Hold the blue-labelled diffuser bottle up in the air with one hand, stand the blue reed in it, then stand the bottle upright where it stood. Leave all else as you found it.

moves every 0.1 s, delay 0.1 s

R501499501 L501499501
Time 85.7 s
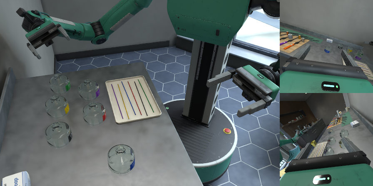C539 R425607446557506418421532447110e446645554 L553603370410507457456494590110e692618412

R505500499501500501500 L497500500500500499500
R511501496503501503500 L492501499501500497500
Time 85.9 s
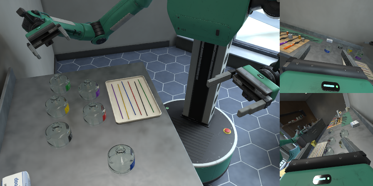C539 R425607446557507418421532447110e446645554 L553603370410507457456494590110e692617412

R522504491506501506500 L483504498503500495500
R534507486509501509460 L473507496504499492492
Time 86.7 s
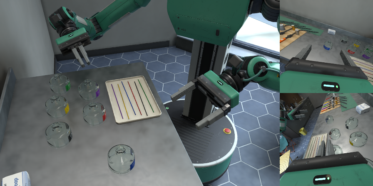C539 R457618431547544423412523459009e441640554 L526612365416534457453496588102e663622394

R547520481512502512500e496498464 L463518494504499489500
R546520481512502511500e500501457 L464518494504500489500
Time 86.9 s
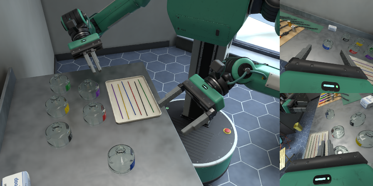C539 R467622427542554427409519462009e439639549 L518616364420543458453497588102e653622391

R544520482512502511500e504503453 L467518495505500490500
R540520484511502512500 L470517496505499490500
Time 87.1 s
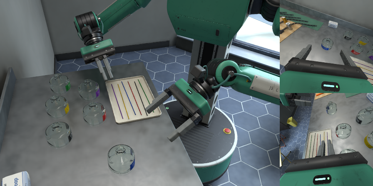C539 R477627422536564432407515465009e439639540 L510621362424551460452498588102e642622388

R534520486511502512500 L475517497504499489500
R528519489512502511500 L479517498504499489500
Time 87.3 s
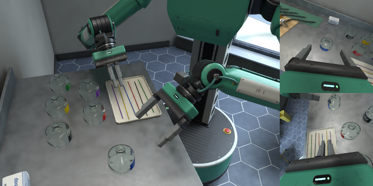C539 R485632418529572437406509468009e440639530 L503625361428558462452498587102e634621387

R522516491511502510500 L484514498504499490500
R516513494509501509500 L489511499504499492500
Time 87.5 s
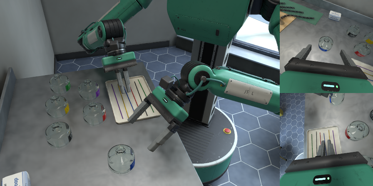C539 R489635416524578442405506469009e442639520 L500628361432563463451499587102e626619386

R510508497506501506500 L493507500502500495500
R505503499 L497502500501500498500
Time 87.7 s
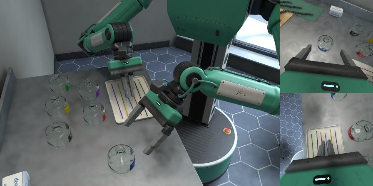C539 R493639414517584449404501470009e444638513 L497631360437569465451500587102e621618385

R502500500501500501500 L500499501500500499500
R501500501
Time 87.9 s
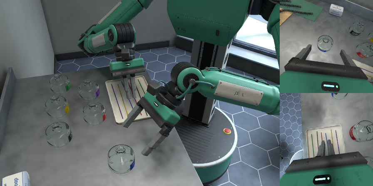C539 R494639414515585450404500471009e444638511 L496632360438570465451500587102e620618385

hold
hold
hold
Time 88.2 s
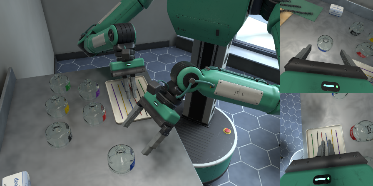C539 R494639414515585450404500471009e445638511 L496632360438570465451500587102e620617385

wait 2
R501498502
L501498501
hold
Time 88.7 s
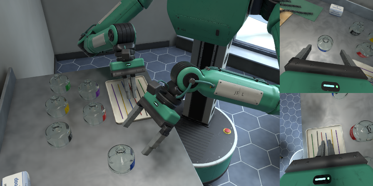C539 R494639414515585450404500471009e444638511 L496632360438570465451500587102e620617385

hold
R501500500 L500500500
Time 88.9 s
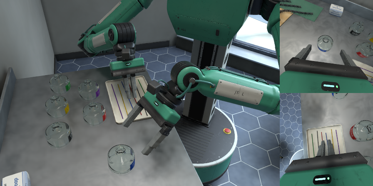C539 R494639414515585450404500471009e444638511 L496631360438570465451500587102e620617385

R502502496 L498505498
R503506493 L494510494
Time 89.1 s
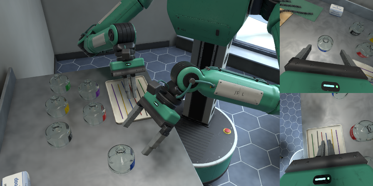C539 R494639414515585450404500471009e444638511 L496632360438570465451500587102e620617385

R504513490 L487519490
R505518490500501500500 L482525487
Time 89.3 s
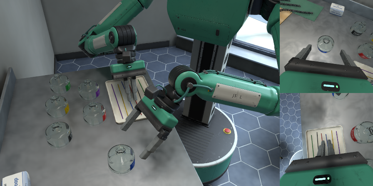C539 R495641413515585450404500471009e445638510 L495634359438570465451500587102e619618385

R503517493 L481526488
R501512497 L483522490e482510507
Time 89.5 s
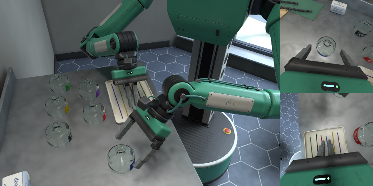C539 R496645410515585450404500471009e447640509 L491640356438571465451500587102e615620386

R501507500 L487516494
R501503501500500500491 L491511496500500501460
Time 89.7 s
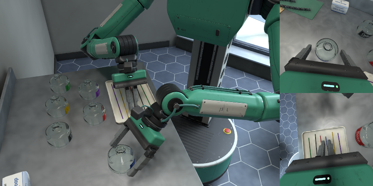C539 R496648409515585450404500472009e447641510 L486646353438571465451500587102e611622388

L496505497500500501460
R501502501500500500500 L499502499500500500460
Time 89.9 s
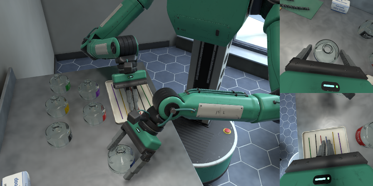C539 R496648409515585450404500472002e448641510 L484648352438570465451500587088e609623389

L500499501500500500460
L500499501500500500490
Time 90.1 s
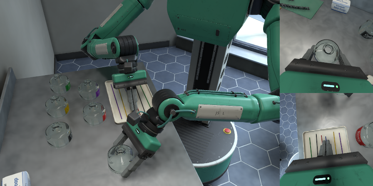C539 R496648409515585449404500472002e448641510 L484649352438570465451500587075e609623389

L501499500500500500490
L501499500500500500490
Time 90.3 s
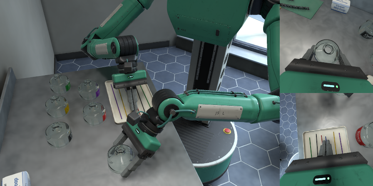C539 R496648409515585449404500472002e448642510 L484649352438570465451500587075e609623389

hold
hold
hold
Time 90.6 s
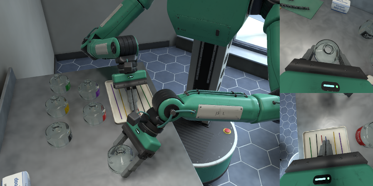C539 R496648409515585449404500472002e448642510 L484649352438570465451500587075e609623389

hold
R501495501 L500498501
R501486501499500499500 L500495501
R500472501495500497500 L501491503
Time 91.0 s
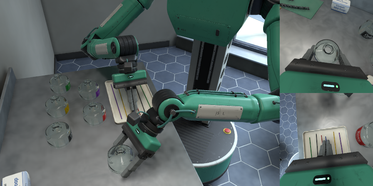C539 R496648409515585450404500472002e447641510 L484649352438570465451500587075e609623389

R500460502490501495500 L502486506
R500453502486501493500 L502483513
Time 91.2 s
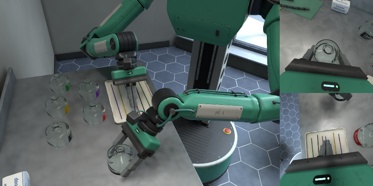C539 R496642409517583447404501472002e447640510 L484647352438570465451500587075e609622388

R499451501484501492500e498501509 L502482520
R497451501484501491500 L502482528
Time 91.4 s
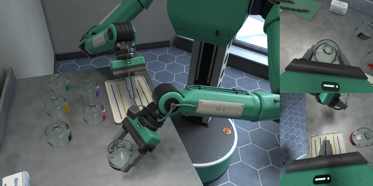C539 R495632409520576439404503473002e445639511 L484644355438570465451500587075e609621388

R497452501483501491500 L502482534
R496452501483501491500 L502482541
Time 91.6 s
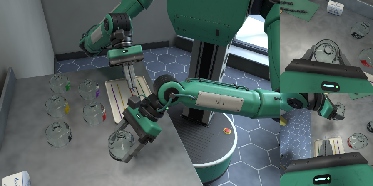C539 R495622410524567430404506473002e445640513 L485640360438570465451500587075e610621388

R495451501483501491500 L502482547
R494451501483501491500 L503483549e490504504
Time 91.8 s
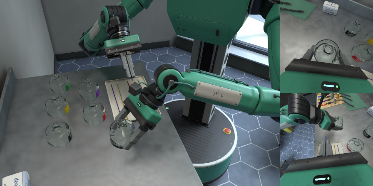C539 R493611410527556422404509473002e444640515 L485636369438570465451500587075e609621388

R494452501483501491500 L503483550
R494452501483501491500 L502482550
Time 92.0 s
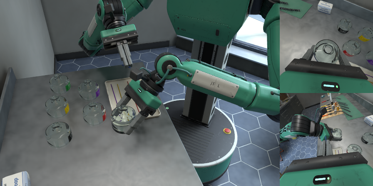C539 R492601410530544415405512472002e444640516 L485633379438570465451500587075e608621388

R494452501482501491500 L502483550
R495452501482502491500 L503483550
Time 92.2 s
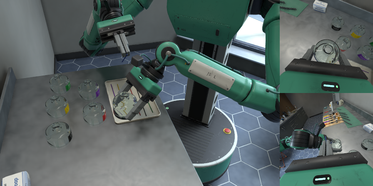C539 R490593410531534411405514472002e445641516 L486630388438570465451500587075e605622389

R495452501483502491500 L503484549
R495456501483501491500 L502486546e476501508
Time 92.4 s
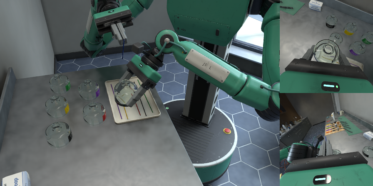C539 R488580410532516407406517471002e447642515 L486626401438570465451499587075e601621390

R494461501483501491500 L502489541e477502509
R494468501483501491500 L502492534e481501508
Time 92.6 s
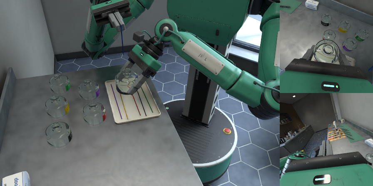C539 R487573411532506405407519470002e449644512 L487623409438570465451500587075e596621392

R495474501483501491500 L502493525499500500500
R497482501485501492500 L502495515
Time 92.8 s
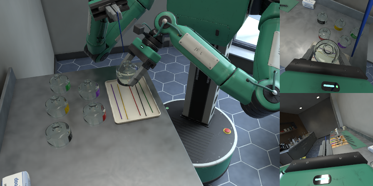C539 R485563411531488406408522467002e452646511 L487621419438570465451499587075e592621393

R499489501488501493500 L502497507
R500494500493501496500 L502498503
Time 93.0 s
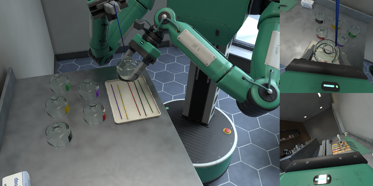C539 R484559411529476407409524465002e456650510 L487620422438570465451500587075e590621394

hold
R502499501499500500500
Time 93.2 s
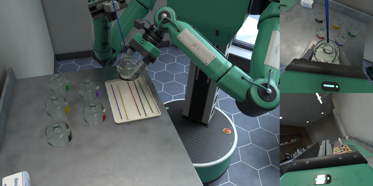C539 R483558411527469409410525465002e460653510 L487620423438570465451500587075e589621394

hold
hold
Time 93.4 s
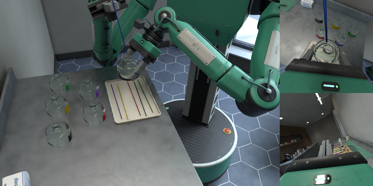C539 R483558411527469409410525465002e460653510 L487620423438570465451500587075e589621394

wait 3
R502499500
R503499500
hold
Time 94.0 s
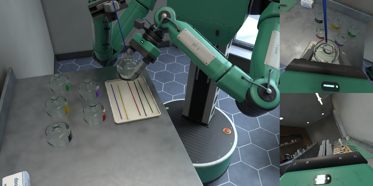C539 R483558411527468409410525465002e460653510 L487620423438570465451500587075e589621394

hold
hold
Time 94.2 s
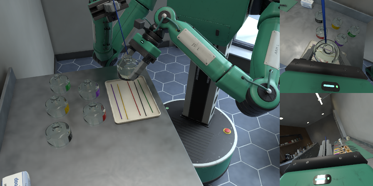C539 R483558411527468409410525465002e460653509 L487620423438570465451500587075e589621394

R500502503
R499506505
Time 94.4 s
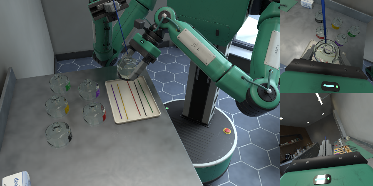C539 R483558411527468409410525464002e460653509 L487620423438570465451500587075e589621394

R501512507
R504517507
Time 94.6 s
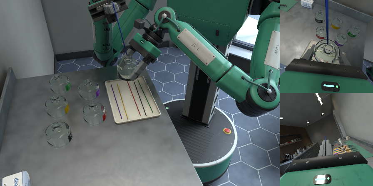C539 R483560412527468409410525465002e460654512 L487620423438570465451500587075e589621394

R506524508
R506528509
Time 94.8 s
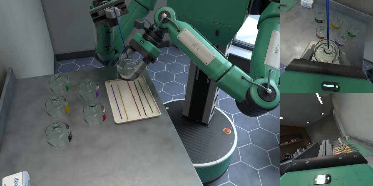C539 R484565414527468409410525465002e461656515 L487620423438570465451500587075e589621394

R506527509
R505523508
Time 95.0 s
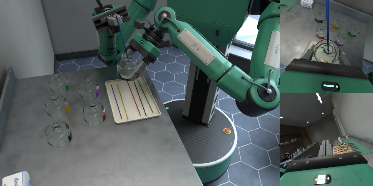C539 R485571416527468409410525465002e464660522 L487620423438570465451500587075e589621394

R504516505
R503509503
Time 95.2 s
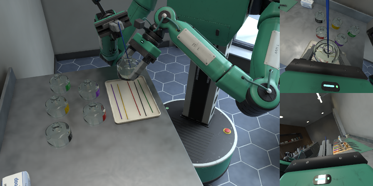C539 R485576417527468409410525465002e465662527 L487620423438570465451500587075e589621394

hold
R502500501
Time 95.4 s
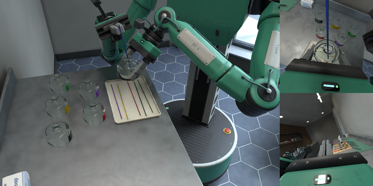C539 R485578418527468409410525465002e466663530 L487620423438570465451500587075e589621394

hold
hold
R502499501500500500532
